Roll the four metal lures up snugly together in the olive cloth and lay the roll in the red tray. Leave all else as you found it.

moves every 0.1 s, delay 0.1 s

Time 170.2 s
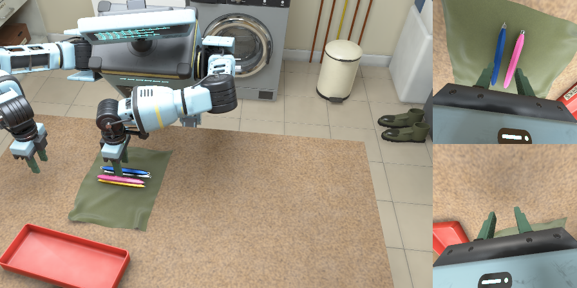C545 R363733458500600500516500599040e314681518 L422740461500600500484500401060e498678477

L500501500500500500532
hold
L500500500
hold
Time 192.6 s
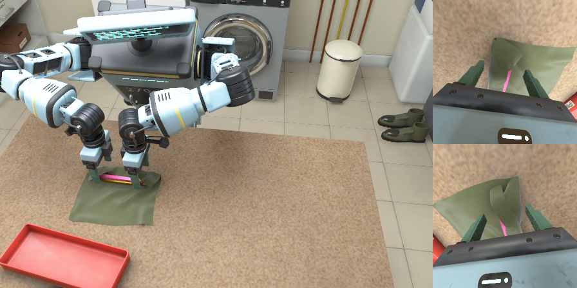C545 R407744463500600500516500599085e341677500 L437745457500600500484500401085e510673479

hold
hold
R500490500
R497481499500500500460e499490505 L500498500
R484481493500500500460e491491509 L500489500
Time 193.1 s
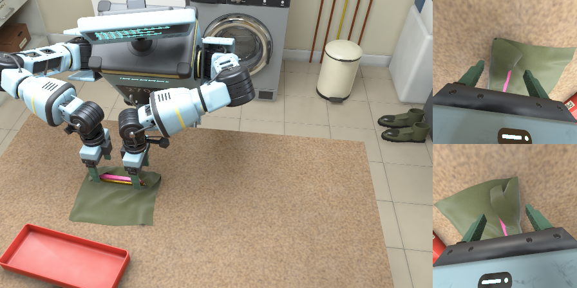C545 R407740462500600500516500599080e340675501 L437745457500600500484500401085e510673479

R468486487500500500460e482497511 L499481500500504500460
R453490481e475503513 L496483500500517500460
R447493477500498500500e474507513 L494490501500531500460
R454497477500488500500e482508508 L493496501500538500500
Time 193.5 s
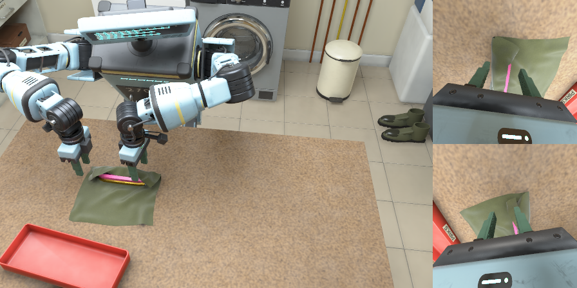C545 R389735455500600500515500599040e331675506 L436738457500600500461500408048e510672480

R467498478500476500500 L493497500500539501500
R481500480500467500500 L494498500500539500500e496506497
R490501483500463501500 L494499500500539500500e495506497
R495501484500462501500 L493499500500539500500e495506497
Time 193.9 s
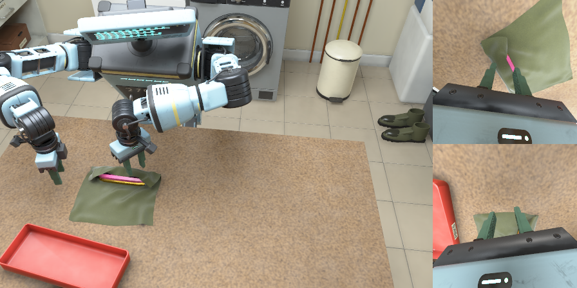C545 R379735446500600500471500596040e329679505 L433737457500600500416500445037e508675478

R496501484500462500500 L493498500500539500500e495507497
R496501484499461500500 L493498501500539500500e495507497
R495502484499461500500 L492499501500537500500e494507497
R495501484500461500500 L488502501500528501500e490506497
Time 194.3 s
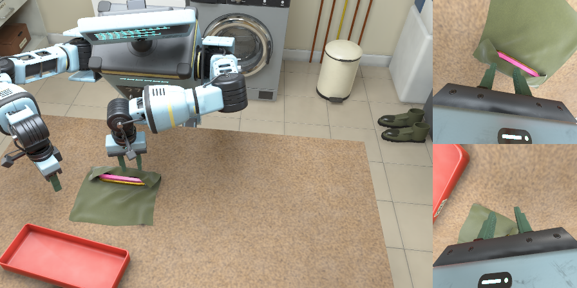C545 R377735439500600500423500564040e332682502 L430737458500600500400500500037e505678477

R495501485500462500500 L483507501500517500500e485507497
R496501486500467500500 L481508501500508500500e482505498
R496501489500474500500 L483507501e484503499
R499501494500484500500 L491504500
